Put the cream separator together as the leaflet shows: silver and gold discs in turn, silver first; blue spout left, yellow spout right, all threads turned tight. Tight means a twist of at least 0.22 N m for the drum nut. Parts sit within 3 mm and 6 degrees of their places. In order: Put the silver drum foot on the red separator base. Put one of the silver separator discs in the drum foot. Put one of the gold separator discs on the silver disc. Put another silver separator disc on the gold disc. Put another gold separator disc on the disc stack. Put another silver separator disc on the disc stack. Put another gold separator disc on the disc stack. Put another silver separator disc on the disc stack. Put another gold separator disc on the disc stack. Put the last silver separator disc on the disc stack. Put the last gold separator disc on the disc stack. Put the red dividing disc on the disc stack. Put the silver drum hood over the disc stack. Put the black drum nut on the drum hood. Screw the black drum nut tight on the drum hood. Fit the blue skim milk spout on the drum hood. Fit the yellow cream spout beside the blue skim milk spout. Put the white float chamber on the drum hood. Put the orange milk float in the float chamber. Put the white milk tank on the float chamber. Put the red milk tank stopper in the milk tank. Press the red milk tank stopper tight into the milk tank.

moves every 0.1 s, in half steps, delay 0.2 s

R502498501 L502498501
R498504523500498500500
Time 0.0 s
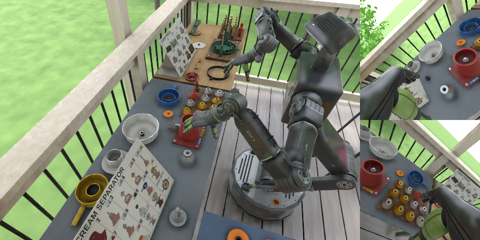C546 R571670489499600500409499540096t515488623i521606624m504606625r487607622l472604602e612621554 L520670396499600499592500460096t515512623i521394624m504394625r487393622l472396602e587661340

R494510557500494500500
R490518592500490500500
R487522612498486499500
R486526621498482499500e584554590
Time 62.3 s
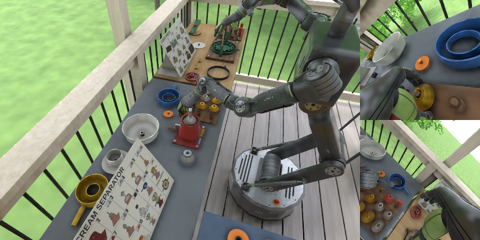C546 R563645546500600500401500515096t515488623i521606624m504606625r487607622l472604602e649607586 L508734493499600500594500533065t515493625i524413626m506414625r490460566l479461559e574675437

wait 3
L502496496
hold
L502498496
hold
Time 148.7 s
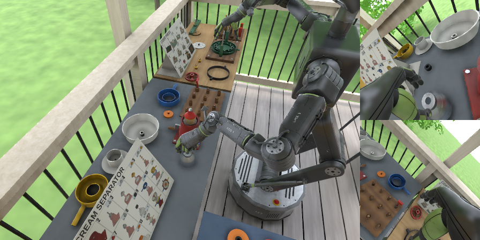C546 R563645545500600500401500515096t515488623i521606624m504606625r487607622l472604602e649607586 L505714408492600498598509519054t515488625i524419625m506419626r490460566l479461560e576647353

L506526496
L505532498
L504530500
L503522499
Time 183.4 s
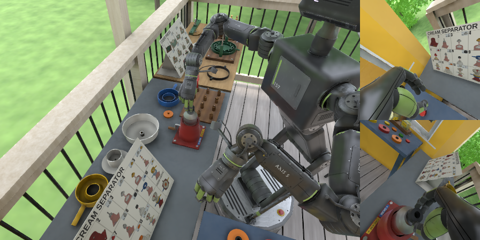C546 R510688453501600501463501407023t514528624i524568625m506565624r490541557l478542551e552623541 L518661327496600496579506561017t515469624i524437625m506437625r490460566l479461560e599641303

R502500501502574501500
R503500499502584501500
R502500496502592501500
R502500496502602501500
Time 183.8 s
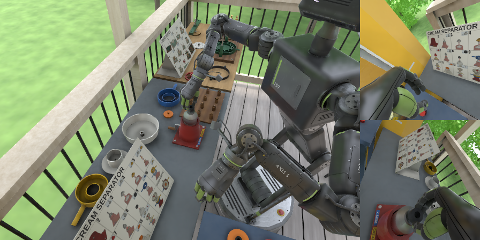C546 R511688453501600500422501438024t514528624i524568625m506565624r490542556l478542551e551625541 L518661327496600496579506561017t515469624i524437625m506437625r490460566l479461560e599641303

R501500498503612499500t504517495i499490497m500493498r500501499
R503500499503596499500t502508498i499495499m500497499r500501500
R503498499504568500500t500499500i500501500m500501500r500499500
R504500500503510499500t500497500i500503500m500503500r500499500
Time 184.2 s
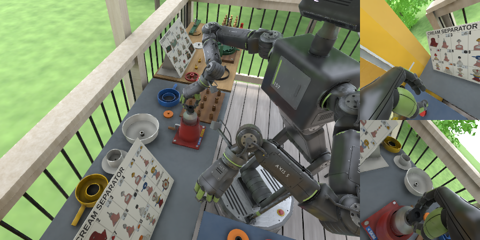C546 R511688453500600499400500508024t514528624i524568625m506565624r490542556l478542551e538632528 L518661327496600496579506561017t515469624i524437625m506437625r490460566l479461560e599641303

R504500502500450500500t500496500i500505500m500505500e528480541
R503500503500410500500
R503500503498390499500t500498500i500501500
R503498503498392499500e572458574
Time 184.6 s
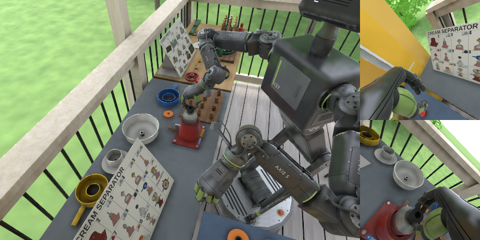C546 R511688452500600500402500518030t514525624i524571625m505568625r490542556l478542551e536633524 L518661327496600496579506561017t515469624i524437625m506437625r490460566l479461560e599641303

R501496503498406499500t501498500m500501500r500499502l500499502
R500496500498414499500
R500498500498420499500
R500496500496428500500r500500501l500500501
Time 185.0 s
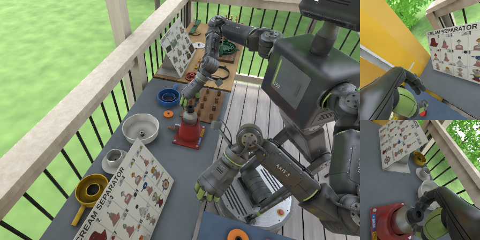C546 R511688453501600501416501446034t514523624i524572625m505571625r490541556l478541551e549625539 L518661327496600496579506561017t515469624i524437625m506437625r490460566l479461560e599641303

R500496500497430501500r500500501
R499496502497428501500r500500502l501499503
R500496500498428499500m501501500
R501496498498426499500r500501504
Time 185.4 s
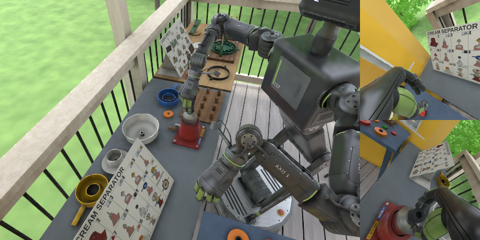C546 R511688453501600501457501410035t514522624i524572625m505571625r490541559l478541553e552623541 L518661327496600496579506561017t515469624i524437625m506437625r490460566l479461560e599641303

R503496499497418501500t501507500m501493500r500500506l500499505
R503498499497402501500t501502500i499498500m500499500l500499504
R501498498497396501500t501509499i499495499m500497499r500500501l500500501
R501498498498416499500t501513497i499492499m500496498r500500497l501500497
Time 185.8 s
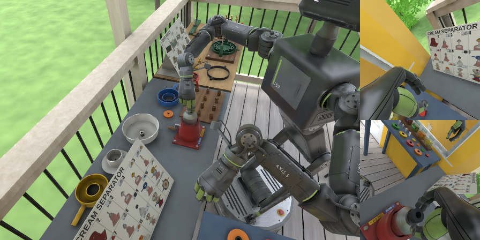C546 R510688454501600501512500401034t514523624i524572625m506571625r490541563l479539557e546625537 L518661327496600496579506561017t515469624i524437625m506437625r490460566l479461560e599641303

R503496499500458500500t501516496i499492498m500493498
R504496502502522501500t501508498i500494499m500496499r500500497l501501497
R505498502502572501500t501510498i499491499m500494499r500500497l501501498
R505498502502594501500t502512497i499491498l501501498
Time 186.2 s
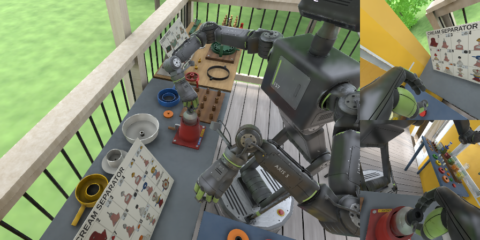C546 R510688453501600500564499423026t515528624i523570625m506568624r490541563l479539557e537628527 L518661327496600496579506561017t515469624i524437625m506437625r490460566l479461560e599641303

R505498502502598501500t503514496i499491498m499493498r500500497l500500498
R504498502500590500500t504517495i499491497m499493497l500500498
R503500499500580500500r499501497l500500498
R503500499502574501500m500493498l500501498
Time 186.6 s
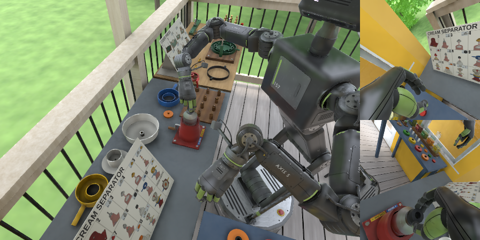C546 R510688453501600501508501400025t514528624i524568625m506567625r491541560l479540554e547626537 L518661327496600496579506561017t515469624i524437625m506437625r490460566l479461560e599641303

R504498500502570501500i498490498
R504500500502570501500
R504500500500570500500r500501499l500501499
R504500500500574500500
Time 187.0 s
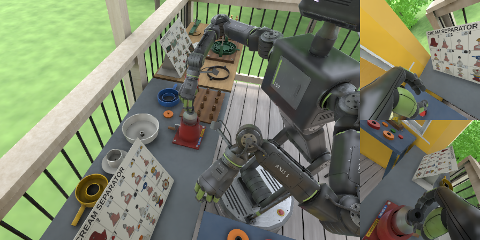C546 R511688453501600501454501411025t514528624i524568625m506567624r490541557l479541552e553625542 L518661327496600496579506561017t515469624i524437625m506437625r490460566l479461560e599641303

R503500499502582501500
R503500499502590501500e451522458
R503500497502600501500
R503500497503610499500
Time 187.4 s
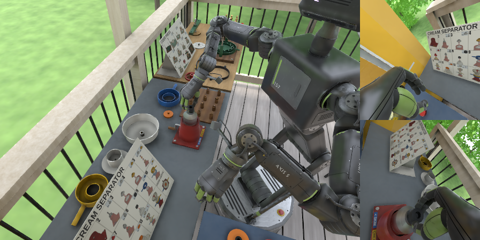C546 R511688453500600500414501449025t514528624i524568625m506567624r490542556l478542551e550627540 L518661327496600496579506561017t515469624i524437625m506437625r490460566l479461560e599641303

R503500497503602499500t502509498i499495499m500497499e425534407
R501500498504574500500t500501500i500501500m500501500
R503500499503524499500t500498500i500502500m500502500
R504500502501462498500t501497500i500504500m500504500
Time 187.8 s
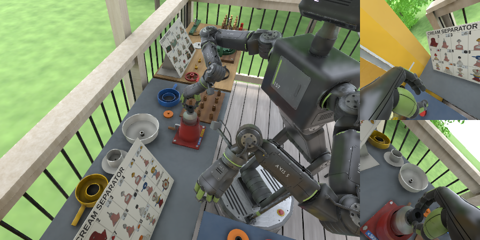C546 R511688453500600499402500521025t514528624i524568625m506567624r490542556l478542551e536634524 L518661327496600496579506561017t515469624i524437625m506437625r490460566l479461560e599641303

R503502503501416498500
R502500505498392499500
R503498503497390501500t500499500e574454579
R501496503497402501500t500498500r500498503l500499501
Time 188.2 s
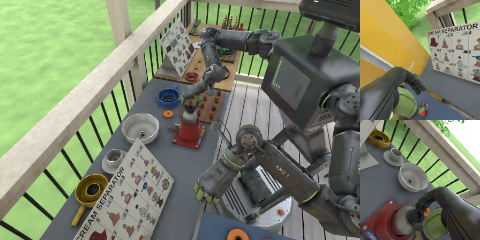C546 R511688452501600501400501504032t514525624i524572625m506570625r490542556l478542551e539633528 L518661327496600496579506561017t515469624i524437625m506437625r490460566l479461560e599641303

R500496500498414499500m500501500r500498506l500498505
R500498500498420499500l500499504
R500496500498426499500m501501501r500500504
R500496500498430499500r500500502l501500502
